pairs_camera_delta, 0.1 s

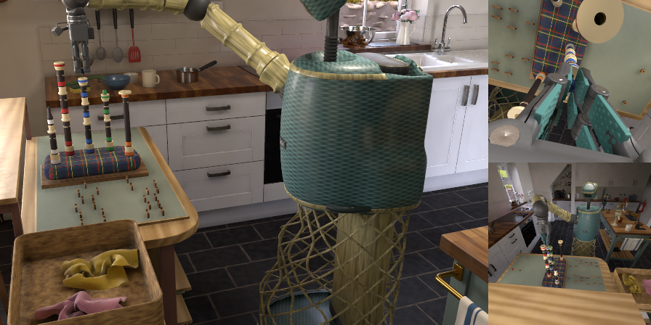R -553 -326 1793, -1 93 37, -33 -35 88, 8. Base. Camera 741, 1 -93 -36

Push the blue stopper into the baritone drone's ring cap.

position x=-1 y=+9 z=+4 rotation rx=+0.0 ry=-0.1 rz=+0.1 grip=-8 | base forward=+0 left=+0 turn_left=+0.0
